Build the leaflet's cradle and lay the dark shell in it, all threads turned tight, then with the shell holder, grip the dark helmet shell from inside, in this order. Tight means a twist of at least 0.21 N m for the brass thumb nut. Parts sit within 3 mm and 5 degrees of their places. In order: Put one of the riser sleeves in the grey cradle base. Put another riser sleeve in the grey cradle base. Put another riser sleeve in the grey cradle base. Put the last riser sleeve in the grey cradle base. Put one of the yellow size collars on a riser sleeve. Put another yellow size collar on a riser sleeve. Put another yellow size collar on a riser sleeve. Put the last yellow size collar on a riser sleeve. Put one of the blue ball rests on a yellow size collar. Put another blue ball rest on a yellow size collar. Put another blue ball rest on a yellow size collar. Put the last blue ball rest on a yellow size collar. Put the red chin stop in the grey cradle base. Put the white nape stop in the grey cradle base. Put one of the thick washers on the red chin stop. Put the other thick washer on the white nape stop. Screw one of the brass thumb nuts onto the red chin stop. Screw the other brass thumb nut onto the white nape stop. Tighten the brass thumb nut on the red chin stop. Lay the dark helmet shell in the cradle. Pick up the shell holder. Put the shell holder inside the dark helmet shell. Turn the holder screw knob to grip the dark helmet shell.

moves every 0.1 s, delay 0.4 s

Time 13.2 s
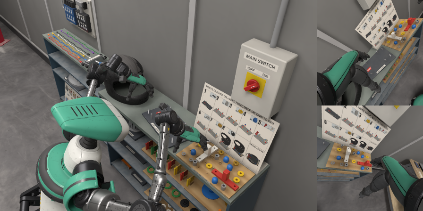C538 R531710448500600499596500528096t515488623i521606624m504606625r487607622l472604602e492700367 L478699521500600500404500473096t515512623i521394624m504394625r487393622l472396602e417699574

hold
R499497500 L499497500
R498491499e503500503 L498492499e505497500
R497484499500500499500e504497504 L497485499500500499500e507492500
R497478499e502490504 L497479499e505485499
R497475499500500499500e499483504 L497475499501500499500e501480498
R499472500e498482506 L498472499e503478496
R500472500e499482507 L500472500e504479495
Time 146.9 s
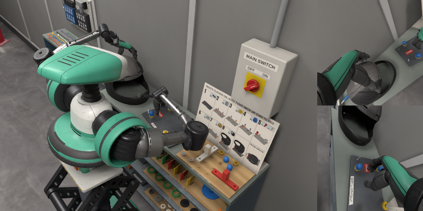C538 R502745547500600500494500600035t515522625i524572625m506572625r490540566l478539559e540693442 L456694600499600500414499449096t515512623i521394624m504394625r487393622l472396602e358671563

R541501462500488500500e503495460
R541500462499489501500
R541500462499489501500
R540501462499488500500
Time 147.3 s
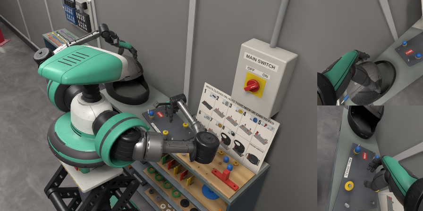C538 R519745531501600500477500597035t515522625i524572625m506572625r490540566l478539559e545690424 L456694600499600500414499449096t515512623i521394624m504394625r487393622l472396602e358671563

R540501462500488500500
R540500462500488500500
R540500462499489500500e497496483
R540500462499489500500e498495488
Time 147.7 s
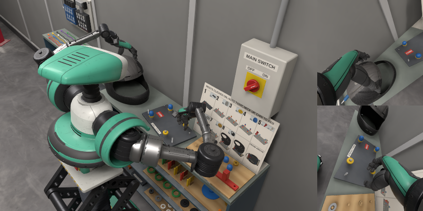C538 R536745516500600500462500592035t515522625i524572625m506572625r490540566l478539559e544689409 L456694600499600500414499449096t515512623i521394624m504394625r487393622l472396602e358671563

R540500463499489500500e498496491
R539501462500488500500e499498495
R539500463500488500500
R540500462499488500500
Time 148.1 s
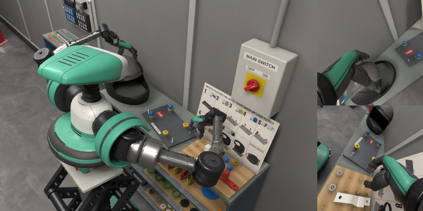C538 R552745500500600500447500585035t515522625i524572625m506572625r490540566l478539559e543688401 L456694600499600500414499449096t515512623i521394624m504394625r487393622l472396602e358671563

R540503463499489500500
R537507465499489499500
R531516470499490499500
R524522478499491499500
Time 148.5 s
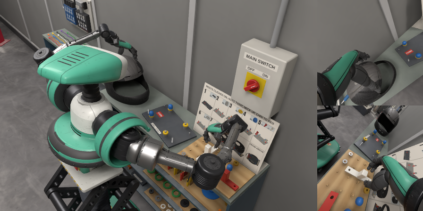C538 R569745484500600501433499575035t515522625i524572625m506572625r490540566l478539559e542687400 L456694600499600500414499449096t515512623i521394624m504394625r487393622l472396602e358671563

R514524488499493500500
R506520495499495500500
R502511498499497499500
hold
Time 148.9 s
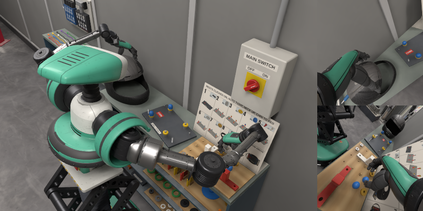C538 R583749471500600501423499564035t515522625i524572625m506572625r490540566l478539559e543689406 L456694600499600500414499449096t515512623i521394624m504394625r487393622l472396602e358671563

R500500500
hold
hold
hold
